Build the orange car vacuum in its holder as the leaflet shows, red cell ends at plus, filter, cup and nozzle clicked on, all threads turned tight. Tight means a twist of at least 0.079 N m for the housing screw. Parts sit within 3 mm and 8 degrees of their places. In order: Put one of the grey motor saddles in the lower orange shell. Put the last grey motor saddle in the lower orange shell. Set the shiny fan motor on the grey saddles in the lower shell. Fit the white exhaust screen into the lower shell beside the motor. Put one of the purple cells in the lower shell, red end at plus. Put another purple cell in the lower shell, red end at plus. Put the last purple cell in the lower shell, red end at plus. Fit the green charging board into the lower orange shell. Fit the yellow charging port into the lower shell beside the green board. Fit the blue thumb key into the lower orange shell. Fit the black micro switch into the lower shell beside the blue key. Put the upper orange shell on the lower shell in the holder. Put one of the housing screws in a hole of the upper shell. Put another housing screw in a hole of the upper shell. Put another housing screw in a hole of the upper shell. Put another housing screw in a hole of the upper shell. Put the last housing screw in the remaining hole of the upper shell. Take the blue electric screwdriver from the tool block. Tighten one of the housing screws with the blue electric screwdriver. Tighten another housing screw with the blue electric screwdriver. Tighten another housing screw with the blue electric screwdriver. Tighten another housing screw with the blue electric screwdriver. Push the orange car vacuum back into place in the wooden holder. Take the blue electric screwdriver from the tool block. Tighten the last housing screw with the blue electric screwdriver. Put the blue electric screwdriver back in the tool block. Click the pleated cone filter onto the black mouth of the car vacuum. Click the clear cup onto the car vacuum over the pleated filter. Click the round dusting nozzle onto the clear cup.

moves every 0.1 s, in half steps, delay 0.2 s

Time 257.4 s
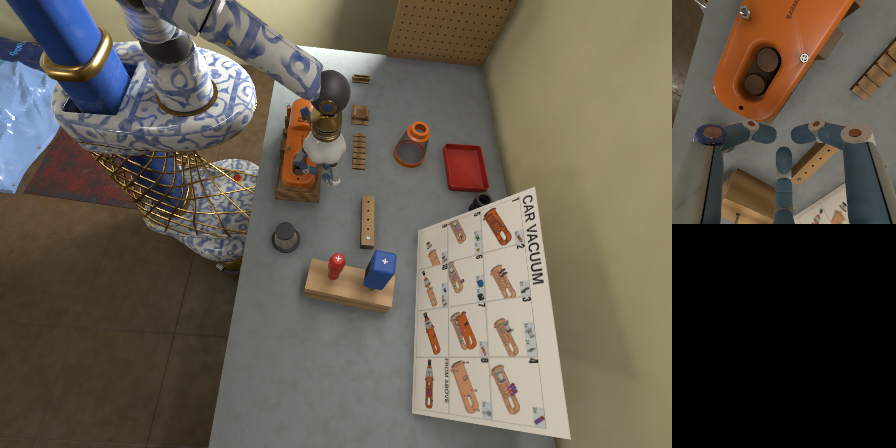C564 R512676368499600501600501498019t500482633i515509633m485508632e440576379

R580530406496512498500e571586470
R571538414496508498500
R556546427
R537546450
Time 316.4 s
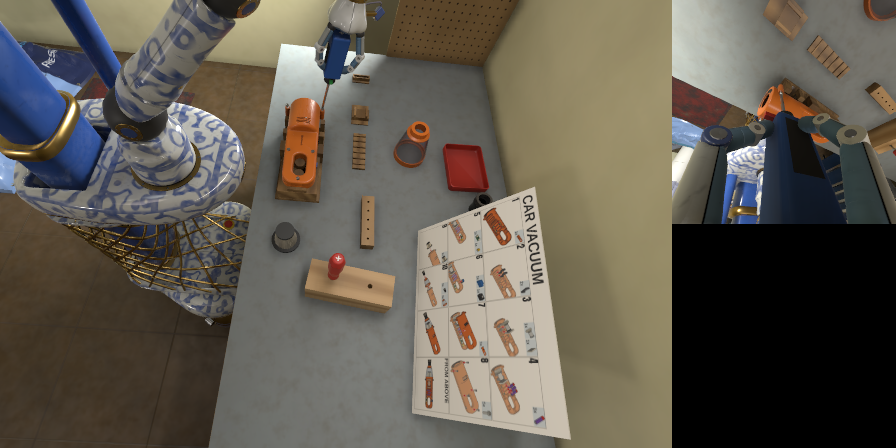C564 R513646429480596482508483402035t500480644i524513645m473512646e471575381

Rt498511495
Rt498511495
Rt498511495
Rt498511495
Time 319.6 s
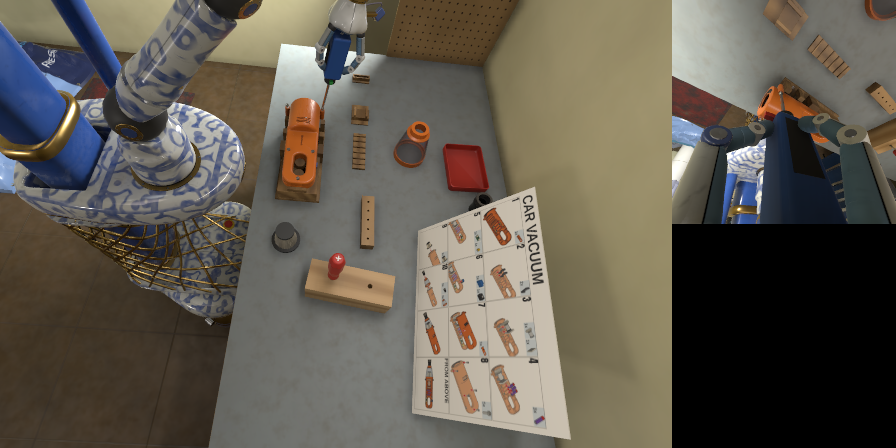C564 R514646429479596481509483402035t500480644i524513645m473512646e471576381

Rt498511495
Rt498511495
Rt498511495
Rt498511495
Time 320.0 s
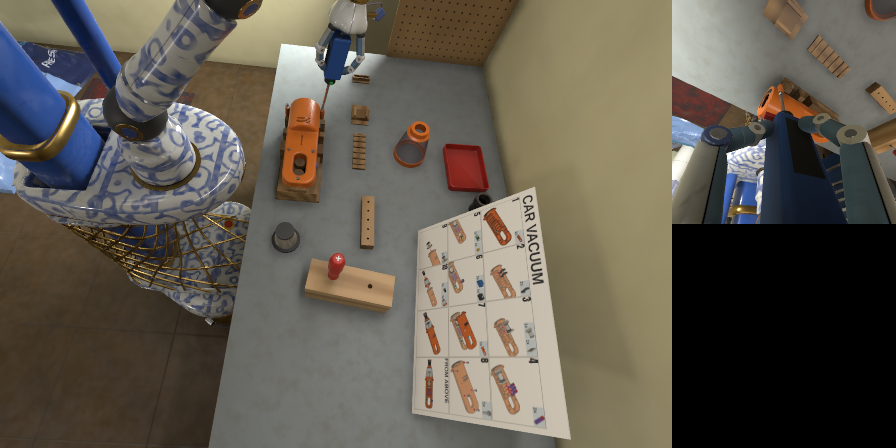C564 R514647429479596481509483402035t500480644i524513645m473512646e472576381

R494504499t498511495
Rt498511495
Rt498511495
Rt498511495
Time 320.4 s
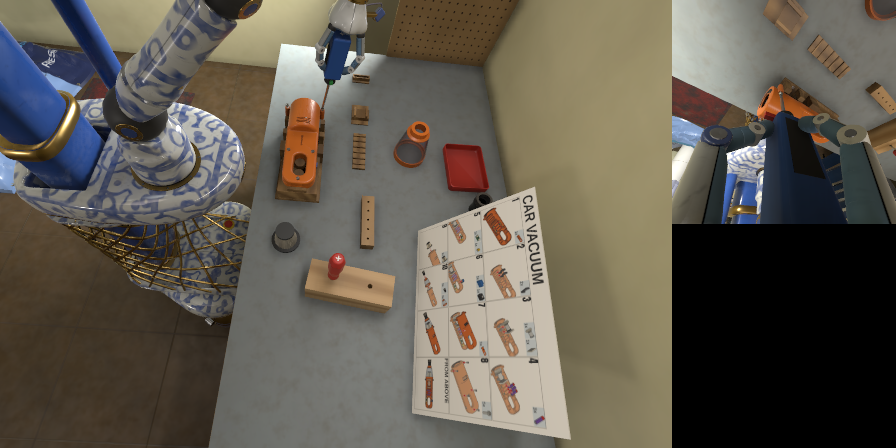C564 R514647429479596481509483402035t500480644i524513645m473512646e471576381

Rt498511495
Rt498511495
Rt498511495
Rt498511495
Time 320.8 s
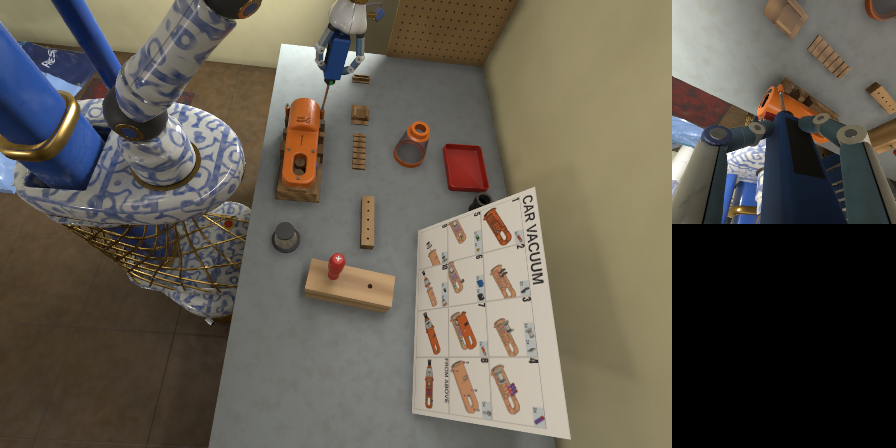C564 R513647429479596481509483402035t500480643i524513645m473512646e471576381

Rt498511495
Rt498511495
Rt498511495
Rt498511495
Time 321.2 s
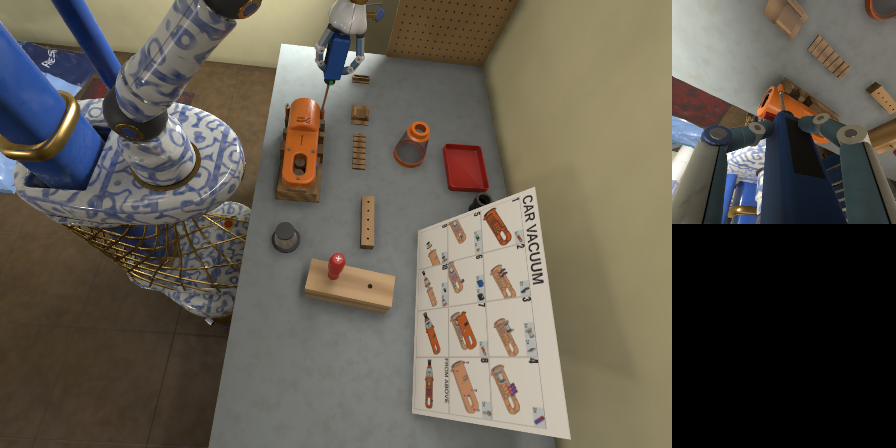C564 R513647429479596481509483402035t500480643i524513645m473512646e471576381

Rt498511495
Rt498511495
Rt498511495
Rt498511495
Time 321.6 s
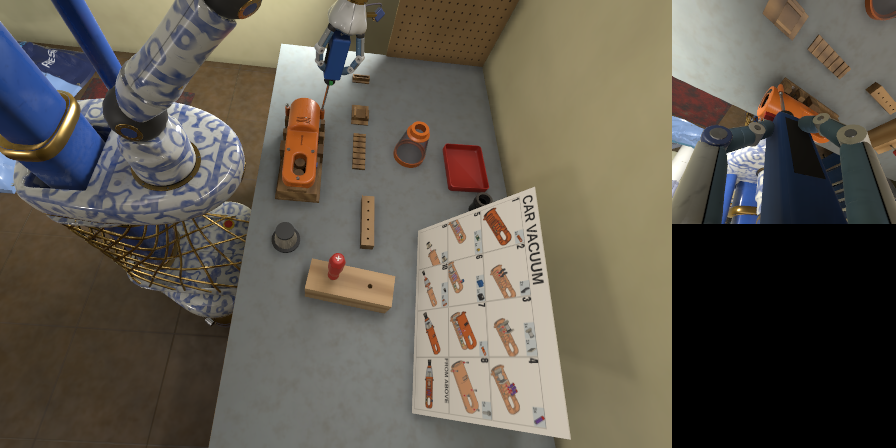C564 R513647429479596481509483402035t500480643i524513645m473512646e471576381

Rt498511495
Rt498511495
Rt498511495
Rt498511495
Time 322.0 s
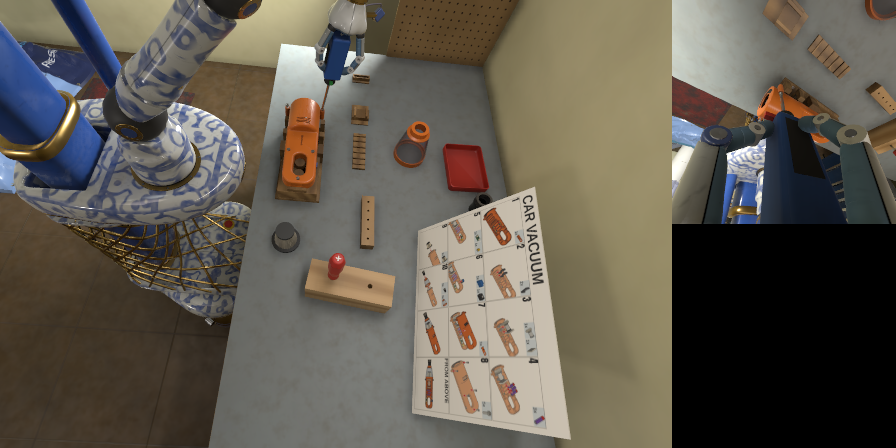C564 R513647429479596481508483402035t500480644i524513645m473512646e471576381

Rt498511495
R496504498t498511495
Rt498511495
Rt498511495
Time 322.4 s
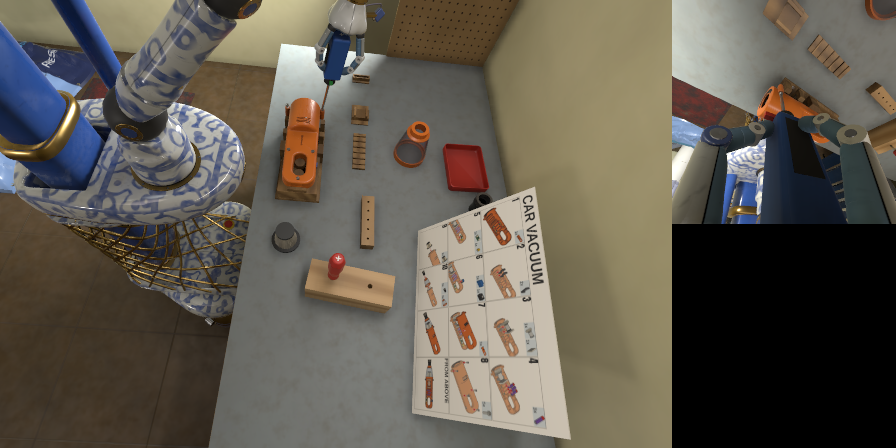C564 R513647429479596481508483402035t500480644i524513645m473512646e471576381

Rt498511495
Rt498511495
Rt498511495
Rt498511495
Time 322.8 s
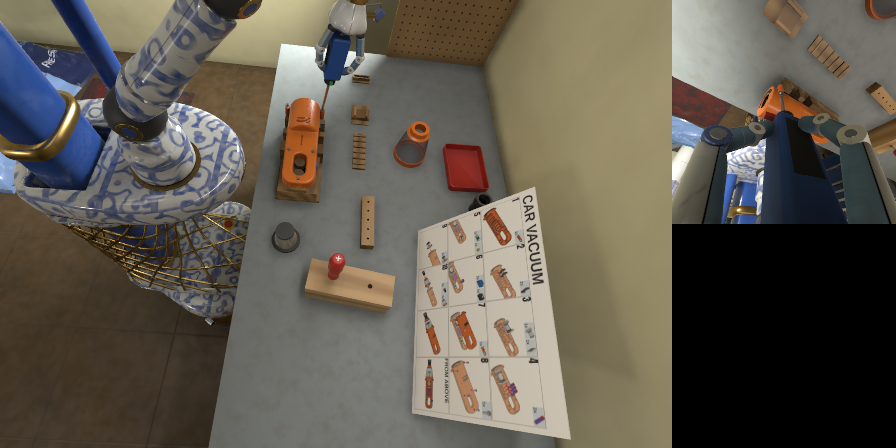C564 R513647429479596481509483402035t500480643i524513645m473512646e471576381

Rt498511495
Rt498511495
R496502498500500502500t498511495
Rt498511495
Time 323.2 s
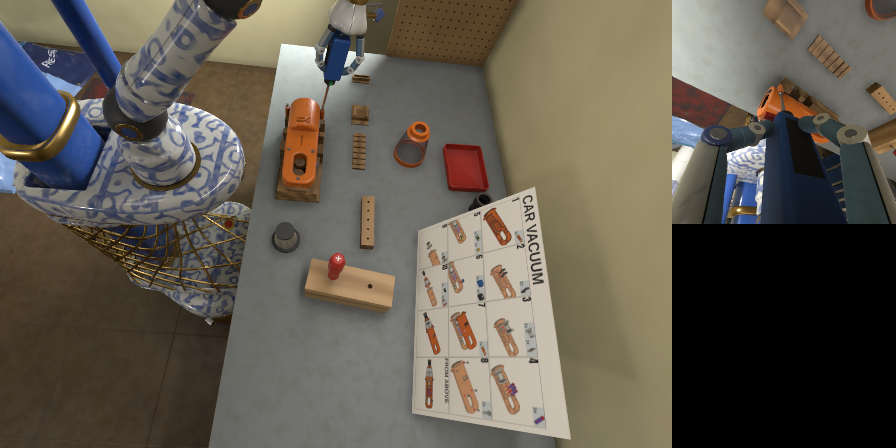C564 R513647429479596481509483402035t500480643i524513645m473512646e471576381

R494500499498500504500t498511495
Rt498511495
R496502500t498511495
Rt498511495
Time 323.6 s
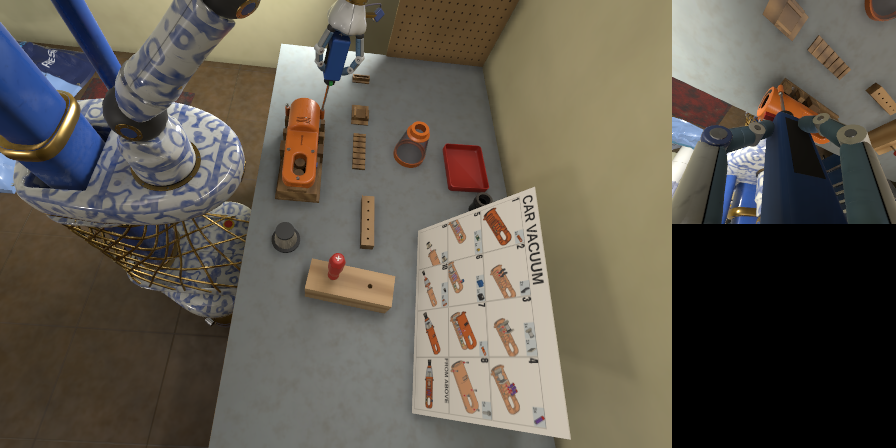C564 R513647429480596482509483402035t500480643i524513645m473512646e471575381

Rt498511495
Rt498511495
Rt498511495
Rt498511495
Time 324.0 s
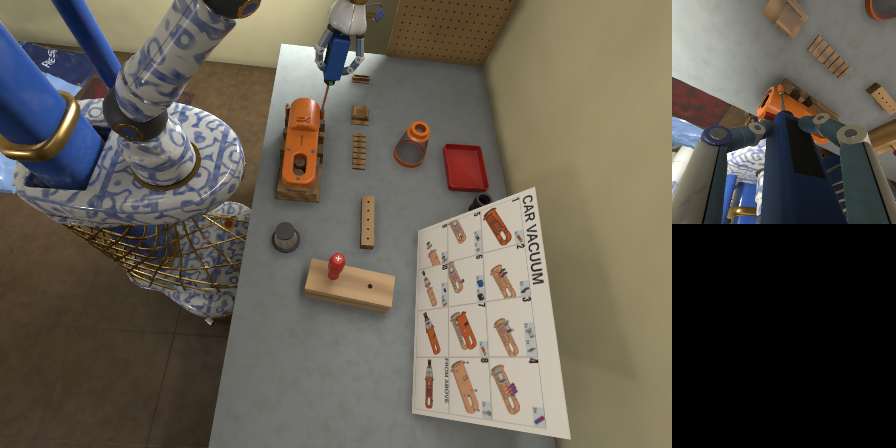C564 R513647429480596481509483402035t500480643i524513645m473512646e471575381

Rt498511495
Rt498511495
Rt498511495m550487462
R496502498499500506500t498511495
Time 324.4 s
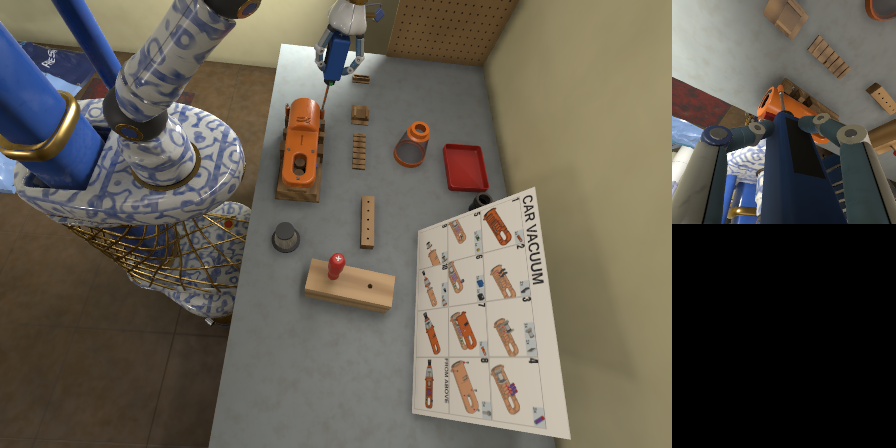C564 R513647429480596481509483402035t500480643i524513645m473512646e471575381

R496504498t498511495
Rt498511495
Rt498511495
Rt498511495
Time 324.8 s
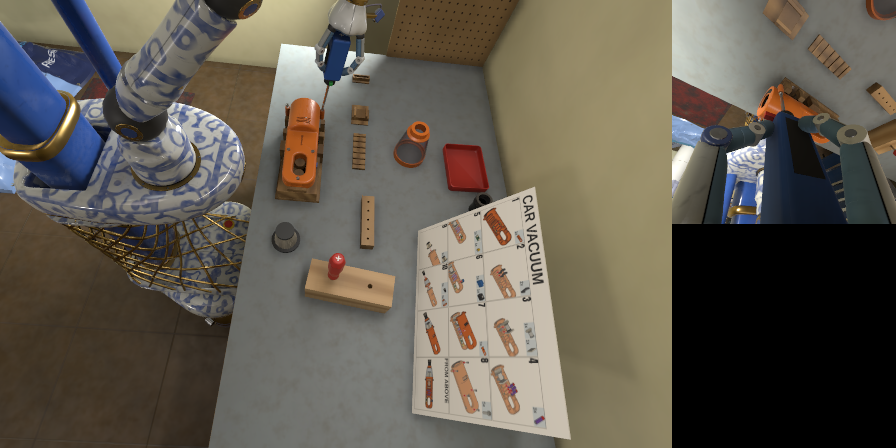C564 R513647429479596481509483402035t500480643i524513645m473512646e472576381

Rt498511495
Rt498511495
Rt498511495
R496502498498500502500t498511495
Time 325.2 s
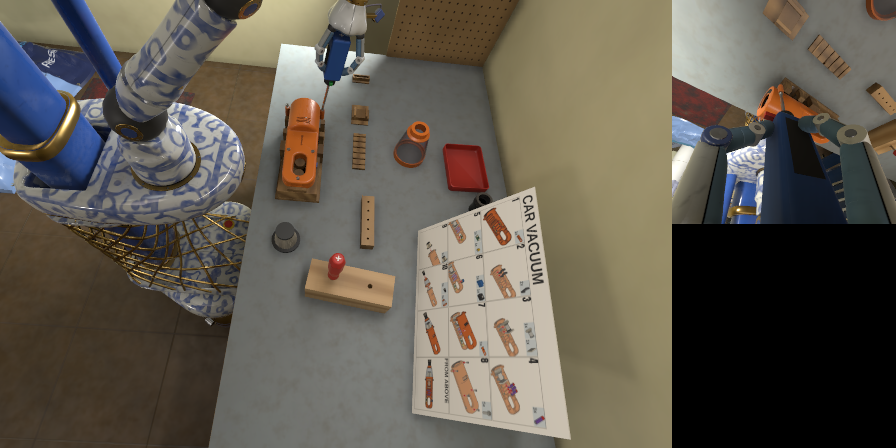C564 R513647429479596481509483402035t500480643i524513645m473512646e471576381

Rt498511495
Rt498511495
R496500498500502504500t498511495
Rt498511495
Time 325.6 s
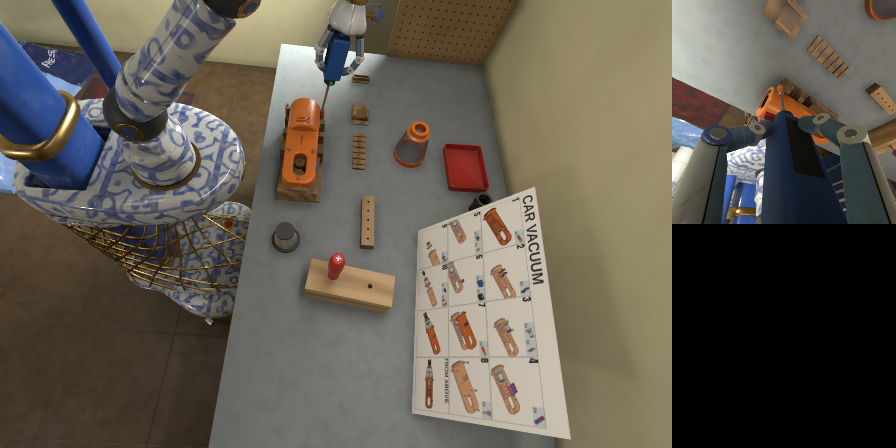C564 R513647429480596481509483402035t500480643i524513645m473512646e471575381

Rt498511495
Rt498511495
Rt498511495
Rt498511495
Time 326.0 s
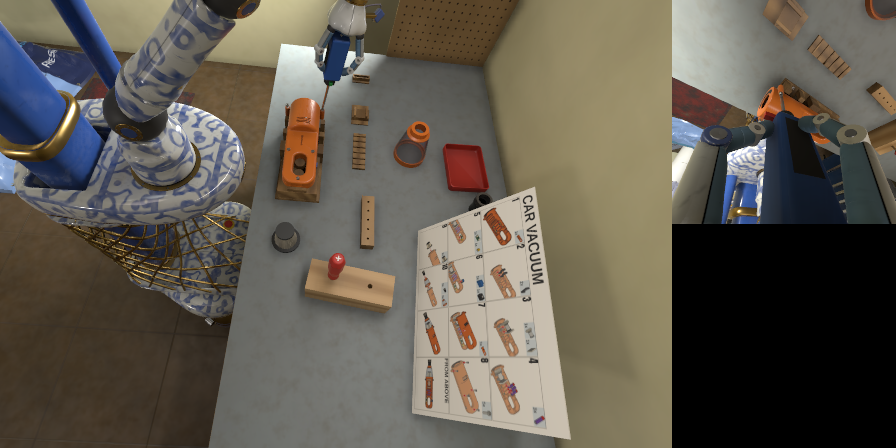C564 R513647429480596482508483402035t500480643i524513645m473512646e471575381

Rt498511495
Rt498511495
R496502500498500504500t498511495
R496504500497500506500t498511495
Rt498511495
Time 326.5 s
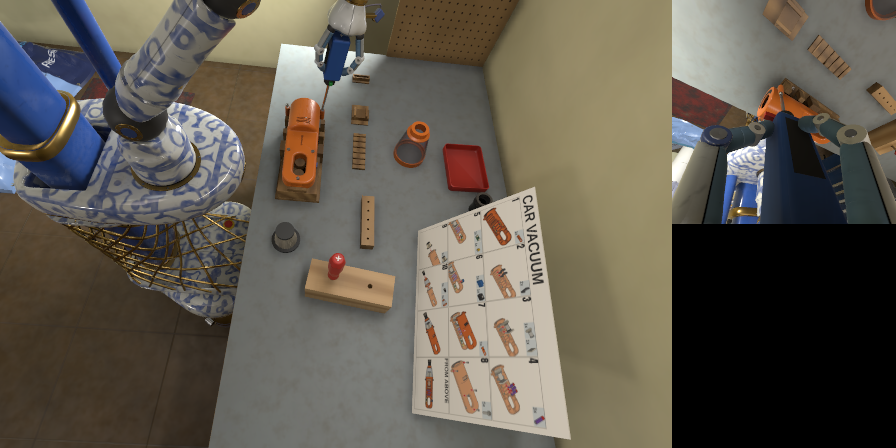C564 R513647429479596482508483402035t500480643i524513645m473512646e471575381

R496504498t498511495
Rt498511495
Rt498511495
Rt498511495
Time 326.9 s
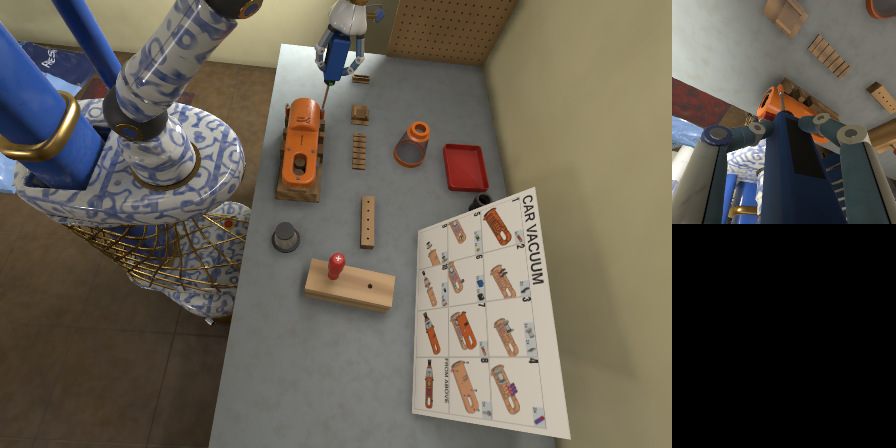C564 R513647429479596481508482402035t500480643i524513645m473512646e472576382

Rt498511495
R496502498500500504500t498511495
R496500498500500502500t498511495
Rt498511495
